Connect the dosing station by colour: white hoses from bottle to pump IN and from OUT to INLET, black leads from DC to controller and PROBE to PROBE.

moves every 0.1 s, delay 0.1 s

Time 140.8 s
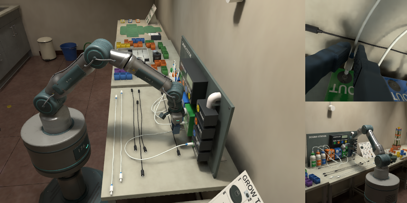C534 R534699470507599509487492599011e444592478

hold
hold
R502499500
R506499501500501500500
R506499501
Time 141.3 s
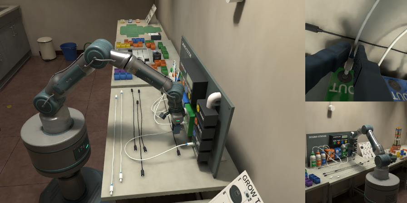C534 R535699470507599509487492599011e445593478

R505499501
R505498501
R505497501
R504498500
R505498500
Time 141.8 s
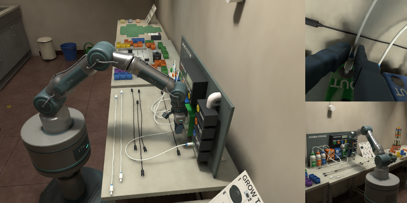C534 R538699470506599509488492599011e447595478

R505498500
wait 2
R501498500
R499499500500500499510
R499499500500500499506
hold
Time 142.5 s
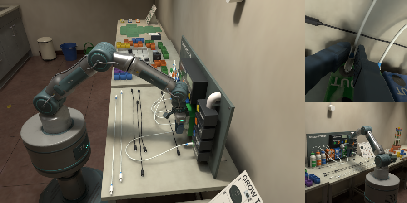C534 R538699470506599509488492599011e448596478

hold
hold
R496500499500499498500
R494502499501498495500
R492503498501497494500
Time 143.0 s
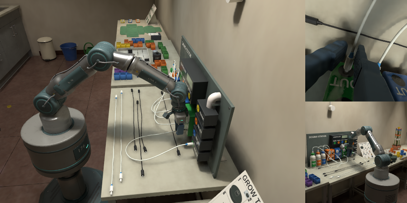C534 R538699471508599509487492599018e447595478

R493502498501497495500
R496501497
R499500496500500499500
R501499497
hold
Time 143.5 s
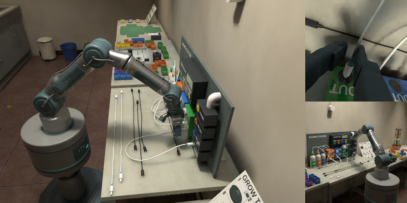C534 R536701469514598510483492598018e444592477

R499498499500500500482
hold
hold
hold
hold
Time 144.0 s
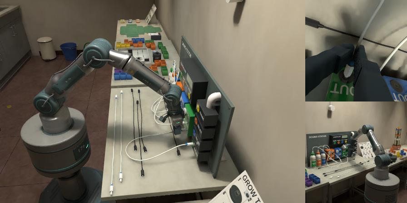C534 R536701469514598510483492598005e444592477

hold
R500498499
R503497500
R506496500
R510496501
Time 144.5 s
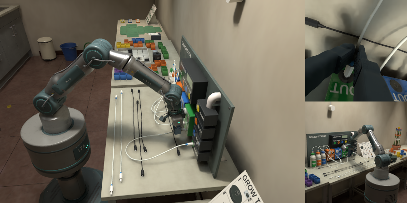C534 R536700469513599510483492598004e444592477

R513496501
R515496501
R516496502
R515496502
R514497501
